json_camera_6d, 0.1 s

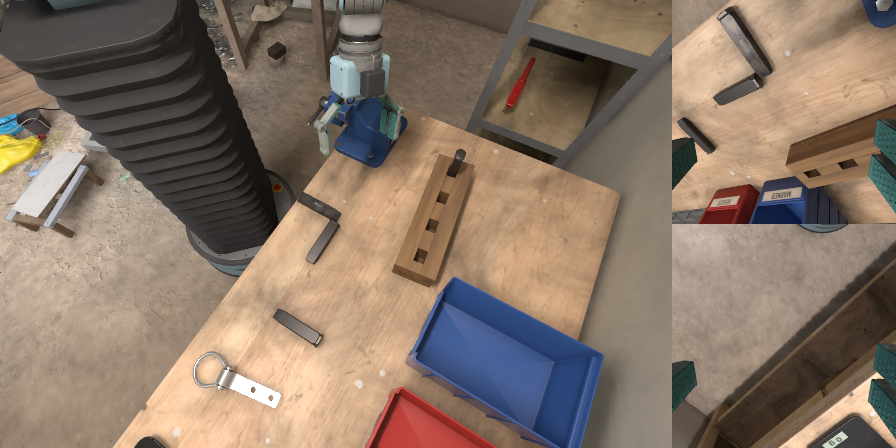R -546 91 446, 5 43 90, 97 -23 6, 120. L 40 -144 600, 2 75 66, 88 -33 35, 120. Camera 662, -5 -43 -90
{"right": {"position": [-0.546, 0.091, 0.446], "rotation": [-0.235, -0.872, 0.430, 0.971, -0.231, 0.062], "gripper": 0.120}, "left": {"position": [0.040, -0.144, 0.600], "rotation": [-0.477, -0.570, 0.670, 0.879, -0.329, 0.346], "gripper": 0.120}}

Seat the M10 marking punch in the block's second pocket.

{"right": {"position": [-0.546, 0.091, 0.446], "rotation": [-0.234, -0.872, 0.430, 0.971, -0.231, 0.062], "gripper": 0.120}, "left": {"position": [0.035, -0.140, 0.605], "rotation": [-0.505, -0.562, 0.655, 0.862, -0.360, 0.356], "gripper": 0.080}}
